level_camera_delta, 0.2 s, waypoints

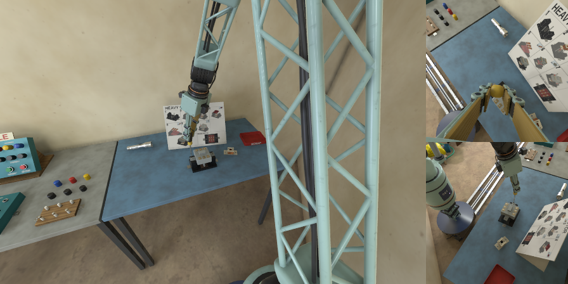R -125 478 681, -25 96 11, 49 3 87, 31. Base. Head -20 38. Camera 725, 0 61 79, 100 0 0

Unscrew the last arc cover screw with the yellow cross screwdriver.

R499500501500527500469 B500500500
